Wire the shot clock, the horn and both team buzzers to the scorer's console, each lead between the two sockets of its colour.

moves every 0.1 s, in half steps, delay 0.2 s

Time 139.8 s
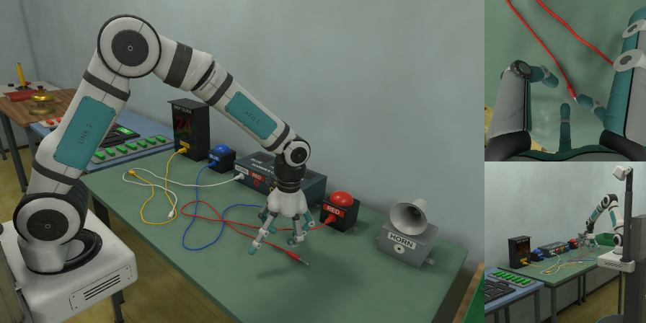C524 R530633426500600500585500447044t500470632i613464629m517524633r482524633l389464631e451511401

R496538499500494500500
R496540497500494500500
R496536497500494500500
R498526498
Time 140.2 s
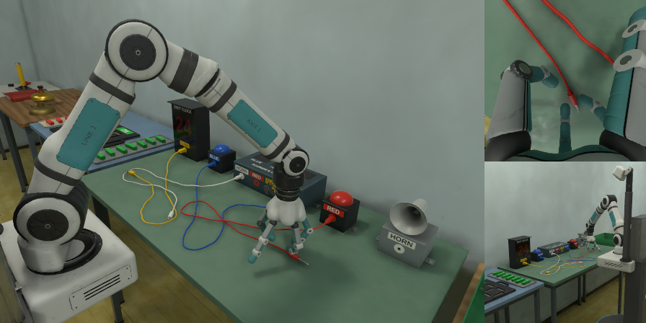C524 R530640426500600500587500451044t500470632i613464629m517524633r482524633l389464631e454514403

R498518498
R498510498
R500506498
hold
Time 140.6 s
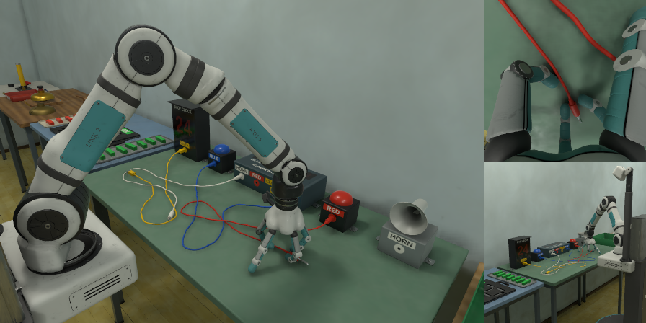C524 R530645426500600500588500452044t500470632i613464629m517524633r482524633l389464631e456515403

Rt500499501r501500500l498499498
Rt500501499i499500501m498498499r502498499l499499499
Rt500504498i495501504m497496498r504496498l502500502
Rt500505497i493502506m496495497r504495497l506502505
Rt500506498m496495498r504495498l508503506
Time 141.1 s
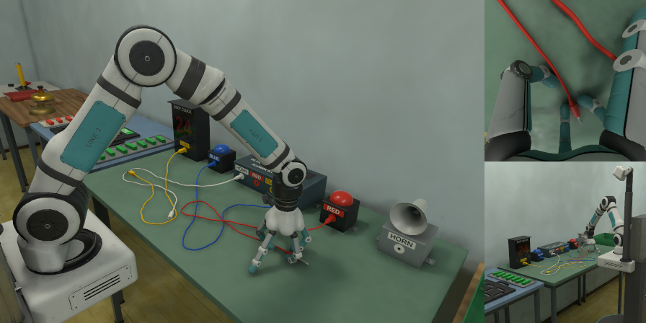C524 R530645426500600500588500452042t500470632i612464630m517523632r483523632l389464631e457515403

R498498498i494502505m497496499r503496499
R498496498t500503499i494502505m498497499r502497499l506502505
R498494500t500503500i494502505m498497500r502497500l506502505
Ri494502505m498497500l506502505
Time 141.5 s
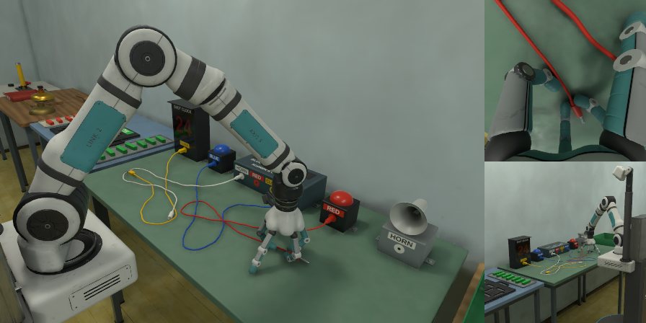C524 R530645426500600500588500452028t500477630i609465633m512517630r487518630l394466635e457515403

Rt500503500i494502505r502497500l506502504
Rt500503499i494502505m498497499r502497499
Rt500503499r502497499
Rt500503500m498498500l506502504
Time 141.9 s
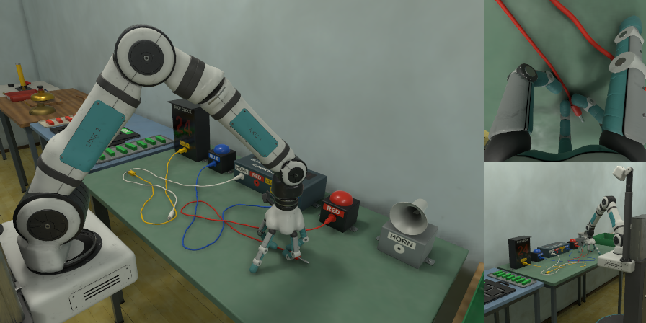C524 R530644426500600500588500452022t500480629i605466636m510514629r489515630l397467637e456515403

Rt500502500m499498500r501498500l507502504
Rt500502500m499498500r501498500
R500500498t500502500m499498500r501498500
R500496498t500502500r502498500l507502504
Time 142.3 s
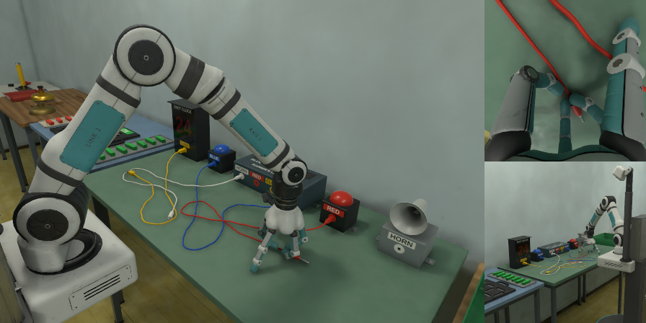C524 R530644426499600500588500452015t500483629i605466637m509512629r491512629l398467638e456515403

R500492498t500502500m498498500
R498480498t500502500r501498500l507502504
R498468500t500502500m498498500r501498500l507502504
R498460500t500502500r502498500l506502503
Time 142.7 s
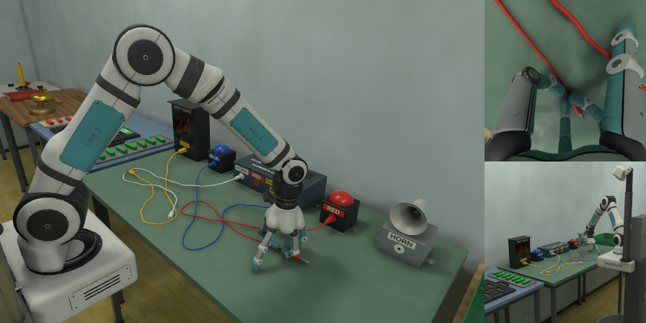C524 R530643426499600500588500452011t500485629i601467639m508510629r493510629l403469641e455514403

R500460498m498498499
R500464498t500498504i513496489m500501503r500501503l479493485
R500470498t500501504m499499503r502499503
R498480500
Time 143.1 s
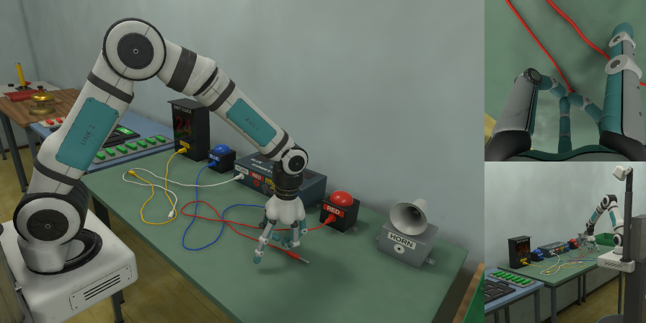C524 R530635426500600500588500452007t500487629i600467640m507509630r493508630l409470644e451512402

R498488500t500504501m497497501r503497501
Rt500505500m496496500r504496501
R500498498t500505500m496495500r504495501
Rt500505500m495495501r505496501
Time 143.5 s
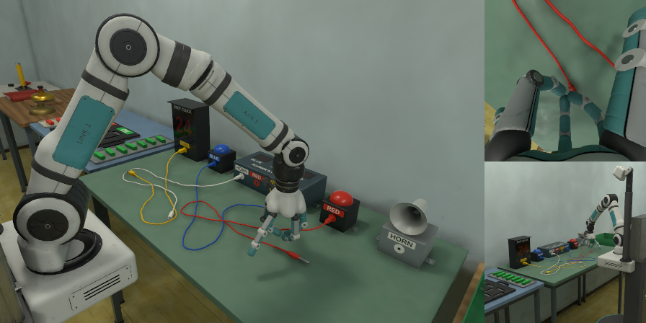C524 R530632426500600500588500452005t500489633i613464629m507508634r494507634l388463629e450511401

Rt500501499i499500500m496498497r504497498
Rt500503498i497501503m495497496r505496497l503501503
Ri494502505m495497496l504502504
R498498498t500503498m495497497l505502505
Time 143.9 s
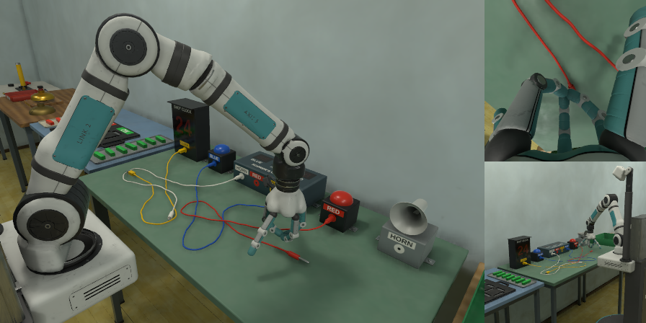C524 R530632426500600500588500452000t500492633i612464629m506505636r494504636l387463629e450511401

Ri495502504l506502505
R498498498t500503498i494502504
Rm496497497
Ri496501503r504497497l503501502
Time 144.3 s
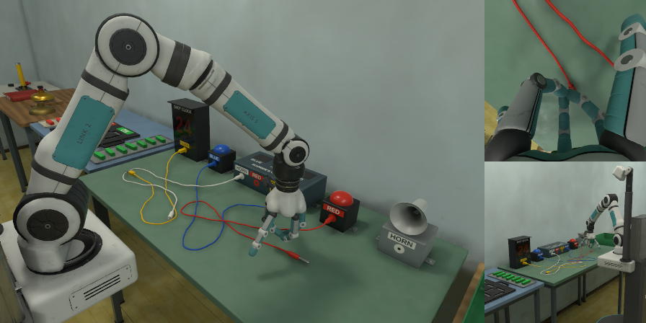C524 R530632426500600500588500452000t500493633i607466634m506505635r494504636l393465635e450511401

Rl503501502
Rt500501498i500499500m497499497r502499497l502500501
Rt500491500i505498497m504508498r496508498l496499497
R498500498t500481501i509497493m512518500r489517497l491497493
Rt500479500i509497492m512519498r486521500l491497493
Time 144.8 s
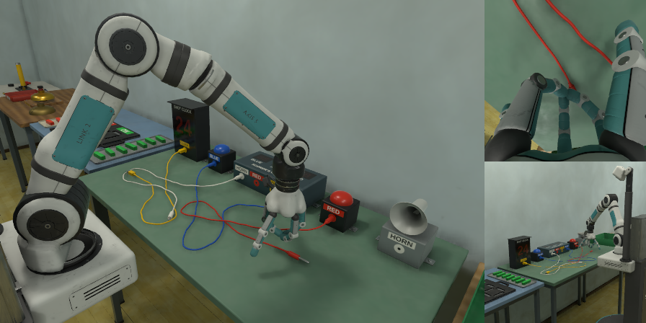C524 R529632426500600500588500452000t500492633i602467637m507505635r494504636l398467637e450511401

Rr490515499l494498494
Rl497499497
Rm501503500r499502499
hold
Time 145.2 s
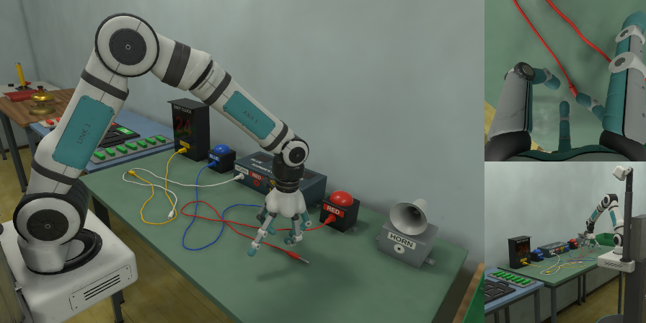C524 R529632426500600500588500452042t500471633i609464633m518523633r482523633l389464630e450511401

Ri504499496m499500500r501500500
hold
R500500500
hold
R500500498
R498500498
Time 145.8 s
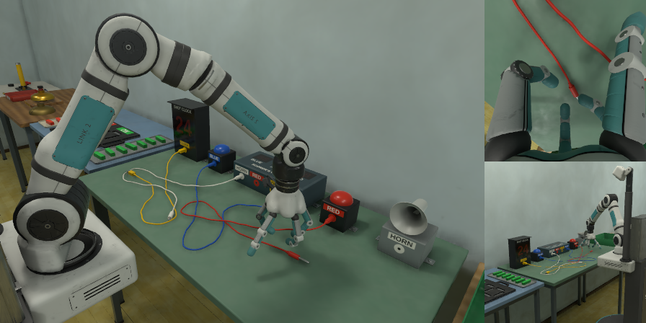C524 R530632426500600500588500452044t500470633i609465633m518524633r482524633l387463629e450511401

hold
R498500498
R500500498
hold
R500500500
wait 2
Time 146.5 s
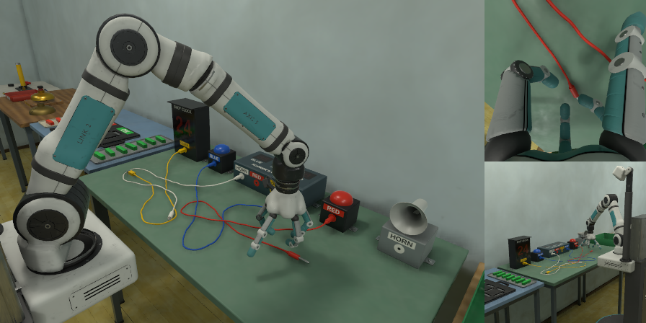C524 R530633426500600500588500452044t500470633i609465633m518524633r482524633l387463629e450511401

R498498498
hold
R498504498
R500516498500498500500
R500530500500496500500
R500542500500496500500
R498542500502496500500
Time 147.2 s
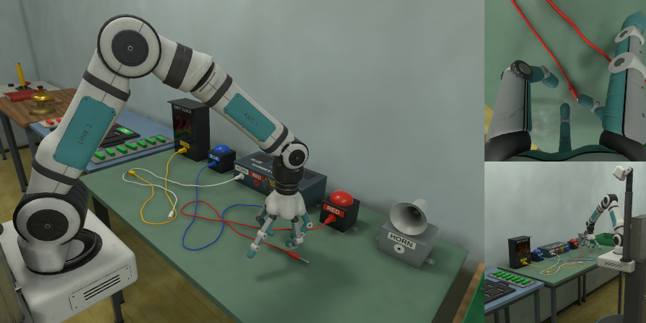C524 R530635426500600500588500453044t500470633i609465633m518524633r482524633l387463629e452512402

R498536498502496500500
R498524498
R498514498
R500506500
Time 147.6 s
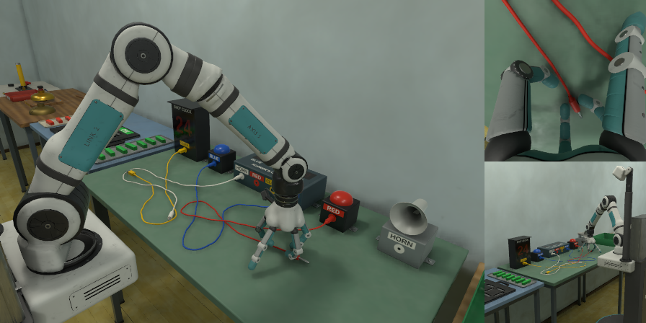C524 R530644426500600500589500455044t500470633i609465633m518524633r482524633l387463629e456515403

hold
Ri506498495
Ri504499496m499499500r502499500l501500501
Rt500502498i501500499m497497498r503497498l505502504
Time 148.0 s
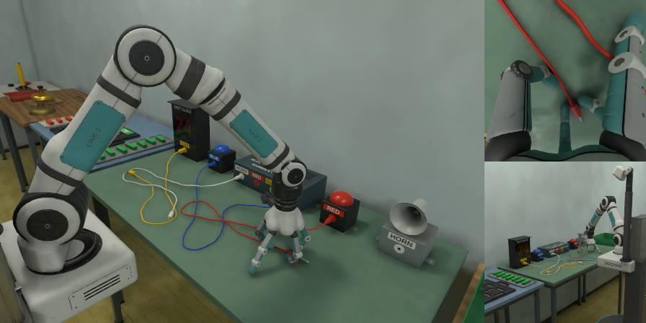C524 R530645426500600500589500455044t500470633i609465633m518524632r482524632l387463629e457515403

Rt500505497i494502505m496495497r504495497l506502505
R498500498t500506497m496494497r504494497l506502505
Rt500505498i494502505l506502505
Rt500504499i494502505m498497499r503497499l506502505
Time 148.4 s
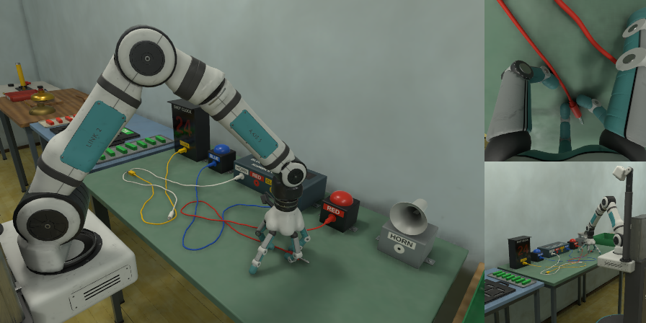C524 R530645426500600500589500455036t500473630i610464632m515520630r485520630l391465632e457515403

Ri494502505m498498500r502498500l506502505
Rt500502500i494502505m498498500r502498500l506502505
Rt500502500i494502505m498498500r501498500l506502505
R500498498t500503500i494502505m498498500r502498500
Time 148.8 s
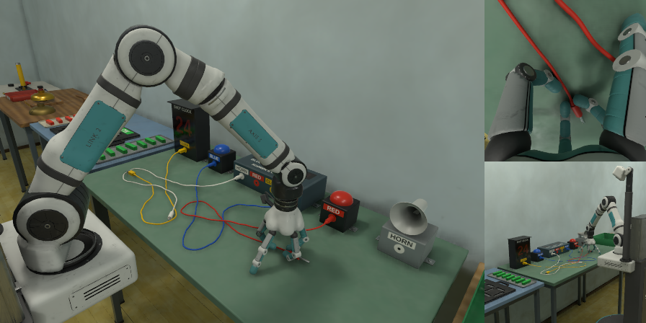C524 R529645426500600500589501455026t500478629i607465634m512517629r488517629l393465634e457515403

Rm498498500r501498500l506502505
Rt500503500i493502505m498498500r502498500l506502505
Rm499497500r502498500l506502505
R498502498t500502500m499498500r502498500
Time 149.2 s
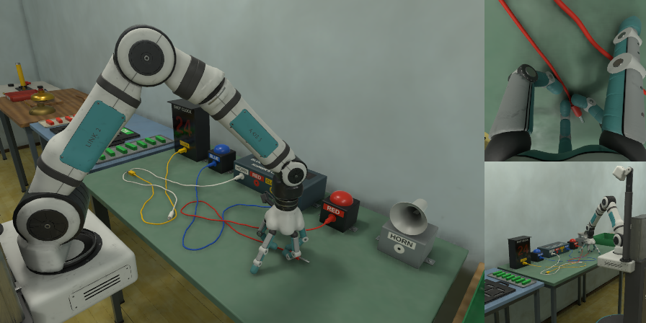C524 R530645426499600501589501455020t500481629i605466636m510514629r490514629l395466636e456515403

Rt500502500m499498500r501498500
R500504498t500502500i494502504m498498500r501498500
R500508498t500502500r501498500l504501503
R500508498t500502500m498498500r502498500
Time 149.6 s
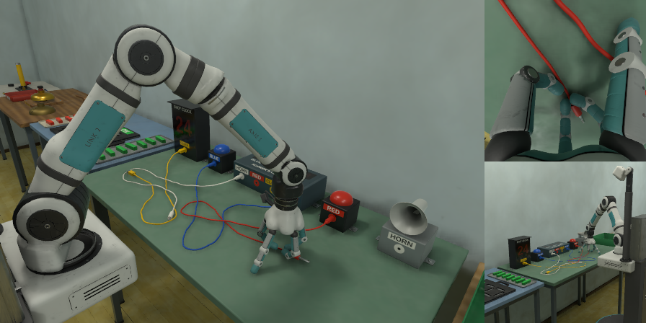C524 R529644426499600500589501455015t500483629i604466637m509512629r491512629l396467637e456515403

Rt500502499m498498499r502498499
Rt500502500m498498499
Rt500502500m498497499r502498500
R500506498
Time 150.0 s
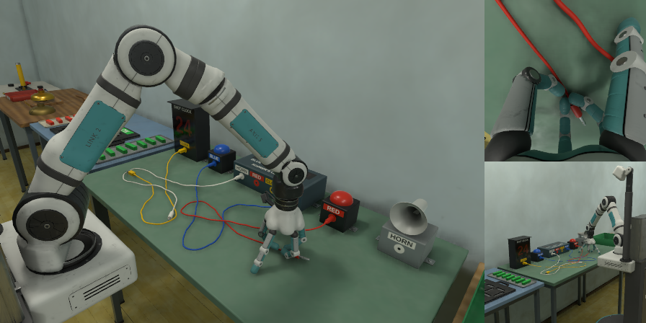C524 R530645426499600501589501455011t500486629i604466636m508511630r492510629l396466637e457515403

R500502498t500502500m498497499
R500492498t500502500m497497499r502499500
R498478498i494502504
R498466498t500502499i494502504m497498498r503499499
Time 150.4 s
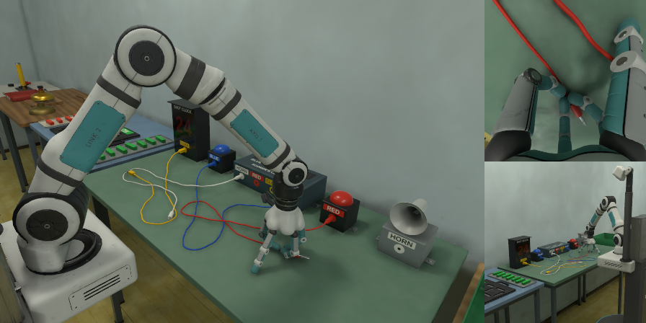C524 R530644426499600501589501455007t500488629i604466637m508509630r493508629l396466637e456515403

R498458498t500501500i494502504m498499499r502499500
R500460500500500498500t500501500i494502503m498498499r502499500
R500466500t500498505i516495488m499501503r500502504l487496489
R500476500t500500504m498499502r502500503
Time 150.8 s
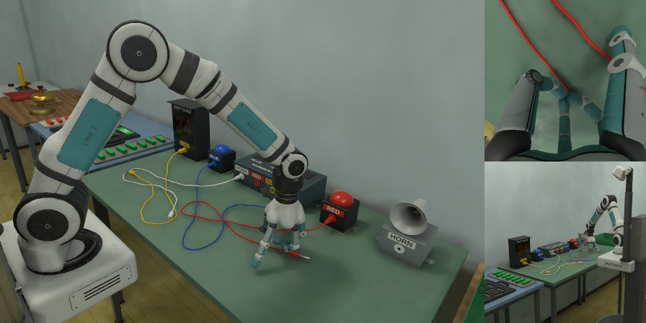C524 R530637426500600500589500455003t500490628i596469642m507507630r494506629l400467640e452512402

R500484498t500501503m497498501r502499502
Rt500504501m496496501r504497501
Rt500505500m495495501r505496502
Rt500505500m495496501
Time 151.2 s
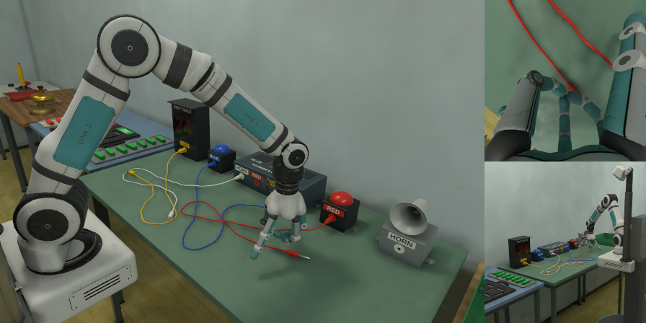C524 R530633426500600500589500455003t500490633i611464630m507507633r494506633l390464632e450511401

Rt500503498m495497497r504498497l498499498
Rt500503497i498501502m494496496r505497496l501500500
Rt500501498m497498497r503499497l500500499
Rt500491500i499500501m503507498r497508499l498500498
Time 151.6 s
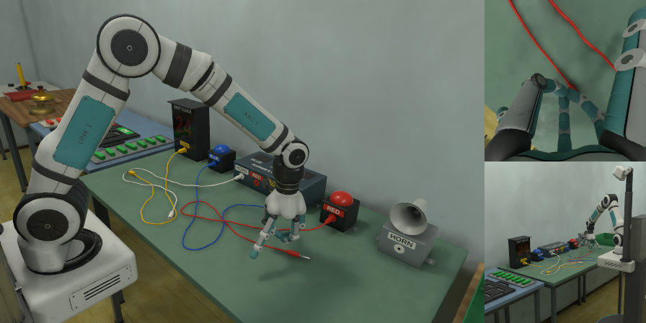C524 R530633426500600500589500455000t500493634i612463630m506505637r494504636l389464631e450511401

Rt500481500i501499499m510517498r489518501
Rt500478501i502499498m510516496r488519498l493498494
Rt500485500m510514498
Rl496498496
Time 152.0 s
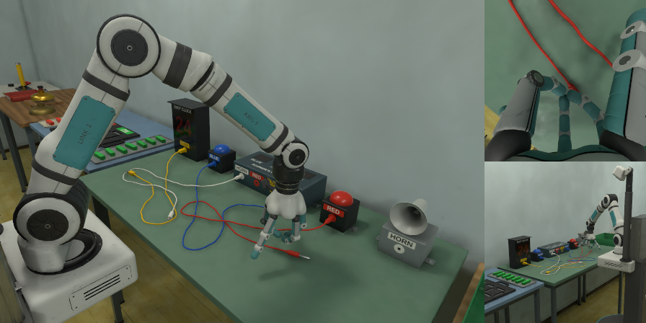C524 R530633426500600500589500455021t500480633i612463630m511514634r489514635l392465633e450511401

Rm502504500r499503499
Rt500500499
Rm500501500
hold
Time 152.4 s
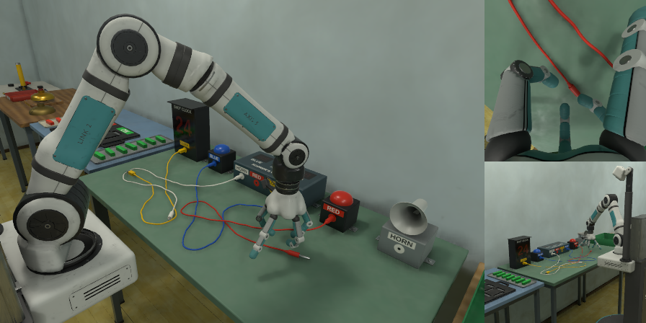C524 R530633426500600500589500455044t500470632i613463629m518524632r482524632l389464630e450511401

hold
hold
R498500500
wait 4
R500500498
hold
hold
R498498498
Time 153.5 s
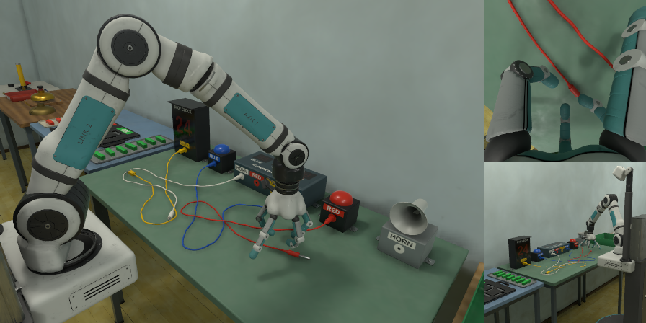C524 R530633426500600500589500455044t500470632i613463629m518524632r482524632l389464630e450511401

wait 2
R498506498500494500500
R498514498500488500500
R496526499500482500500
R496534499500476500500
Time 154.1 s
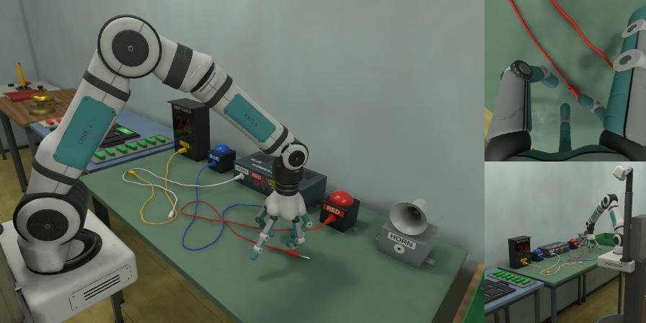C524 R529635426500600500591500459044t500470632i613463629m518524632r482524632l389464630e451512402

R496534499500476500500
R496530499500480500500
R498522498500488500500
R498514498
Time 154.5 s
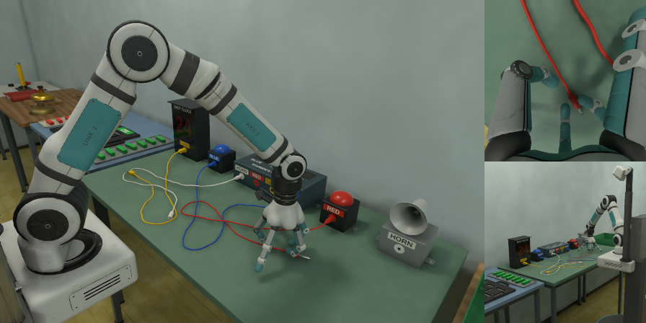C524 R529642426500600500597500475044t500470632i613463629m518524632r482524632l389464630e455514403

R498508498
R498506498
hold
hold
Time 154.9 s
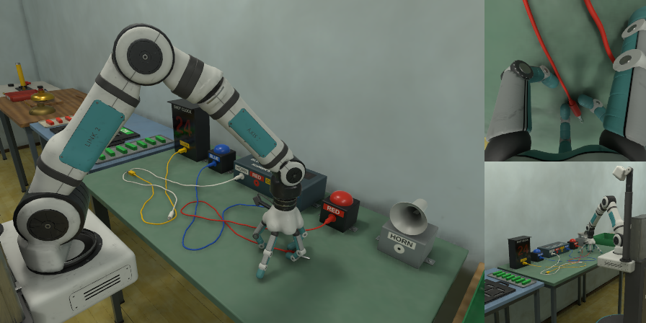C524 R529645426500600500597500477044t500470632i613463629m518524632r482524632l389464630e456515403

Rm499499500r501499500l499500499
Rt500502498i497501502m497497498r502497498l501501501
Rt500505497i494502505m496495497r504495497l505502504
R502498498i492503507l507502506
R505498495t500498502i503499498m502502502r498503502l496499496
R505502495m503504503l493498494
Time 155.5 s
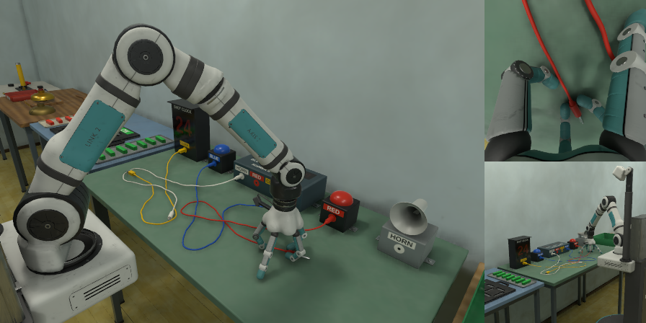C524 R529645426500600500597500476036t500473630i608465634m515521630r485521630l393465634e456515403

Ri506499495l492498493
Ri505499495l494498494
R498498498t500501501i505499495m500500501r500500501l497499497
R500498498t500505500i503499497m498497500r502497500l499500499
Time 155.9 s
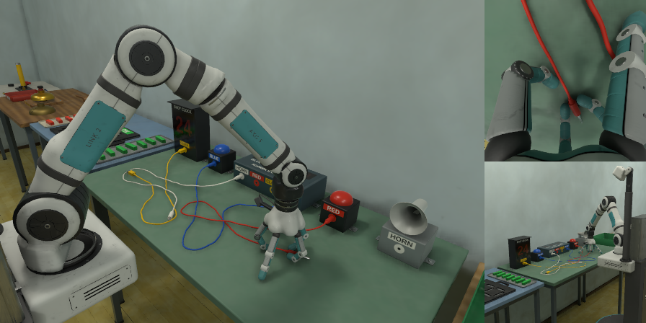C524 R530645425500600500597500477042t500471632i610464632m517523632r483524632l388464630e457515403

R502500498t500506500i502499498m497496500r503496500
Rt500505500m497496500r503496500
Rt500504500m497496500r503496500
Rt500504500m497496500r503496500
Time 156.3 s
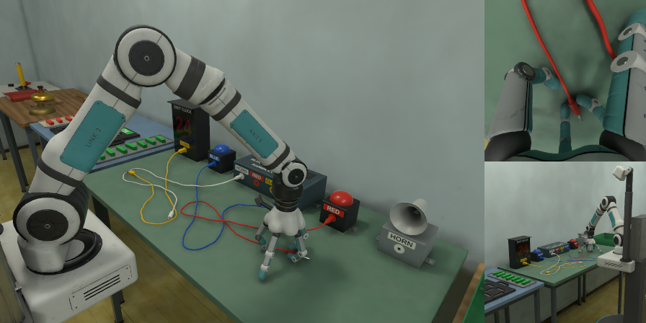C524 R530645425500600500597500476035t500476632i611464631m515520632r485521632l388464630e457515403

Rt500504500m500501500r503496500
Rt500504500r503496500
Rt500504500r503496500
Rt500504500m500501500r503496500
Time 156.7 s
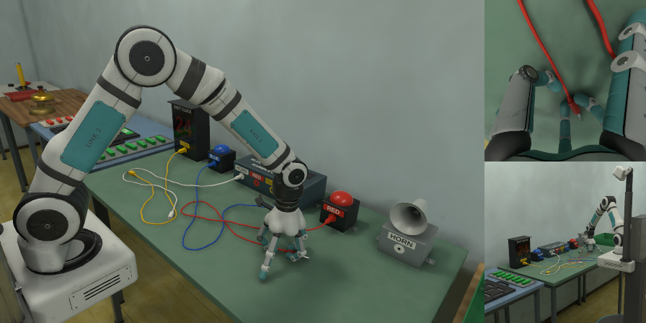C524 R530645425500600500597500476027t500480632i611464631m514518632r487517633l388464631e457515403

Rt500504500r504496500
Rt500505500r504496500
Rt500505500r504496500
Rt500505500r504496500
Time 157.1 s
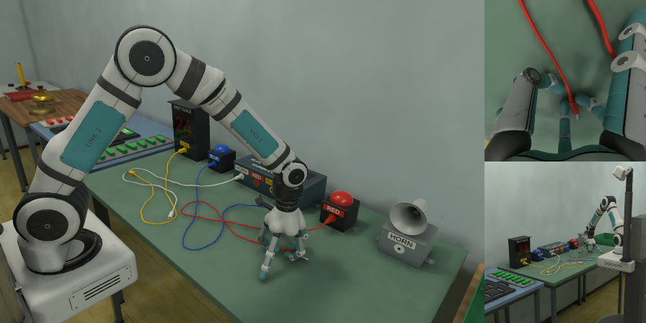C524 R530645425500600500597500476022t500485632i611464631m515519632r489513633l388464631e457515403

Rt500505500r504496500
Rt500505500r504496500
Rt500505500r504496500
Rr505497500
